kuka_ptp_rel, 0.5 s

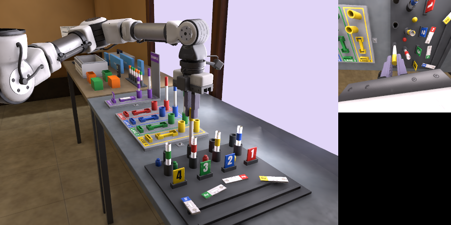R joints -32 101 84 111 78 91 100, 660 -188 954, 0 0 -100, 2 -100 0, 13. Torso joints 608. Base. Camera 147 -703 1239, 60 72 -36, 77 -64 -1

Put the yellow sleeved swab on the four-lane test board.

PTP_REL {A1 -1.66, A2 3.42, A3 -5.17, A4 -7.32, A5 -4.36, A6 5.59, A7 7.22}
GRIP(9.6)
